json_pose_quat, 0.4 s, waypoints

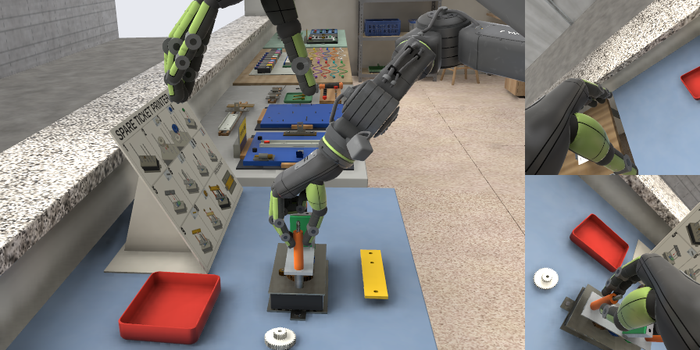R 503 -212 121, 0 0 -100, 100 -5 0, 7, tips 16 35 124, 24 58 125, 7 55 125, -10 40 64, -21 39 58. L 551 66 410, 0 0 -100, -100 0 0, 96, tips 15 12 123, 21 -106 124, 4 -106 125, -13 -107 122, -28 -104 102. Base. Camera 503 619 513, 6 -94 -33, -100 -5 -3
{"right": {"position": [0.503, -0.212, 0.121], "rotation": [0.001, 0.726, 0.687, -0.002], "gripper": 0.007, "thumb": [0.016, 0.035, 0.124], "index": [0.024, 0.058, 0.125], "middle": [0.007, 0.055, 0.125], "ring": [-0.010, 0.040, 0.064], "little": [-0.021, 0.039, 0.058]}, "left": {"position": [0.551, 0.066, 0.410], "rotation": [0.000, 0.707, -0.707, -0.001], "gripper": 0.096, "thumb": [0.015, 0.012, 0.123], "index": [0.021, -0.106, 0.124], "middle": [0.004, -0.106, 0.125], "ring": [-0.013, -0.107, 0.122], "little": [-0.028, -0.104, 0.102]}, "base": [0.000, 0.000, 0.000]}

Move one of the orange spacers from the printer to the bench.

{"right": {"position": [0.503, -0.213, 0.155], "gripper": 0.000, "thumb": [0.015, 0.042, 0.122], "index": [0.023, 0.054, 0.124], "middle": [0.006, 0.051, 0.123], "ring": [-0.010, 0.040, 0.060], "little": [-0.020, 0.039, 0.055]}, "left": {"position": [0.551, 0.067, 0.410], "rotation": [0.001, 0.707, -0.707, -0.001]}}
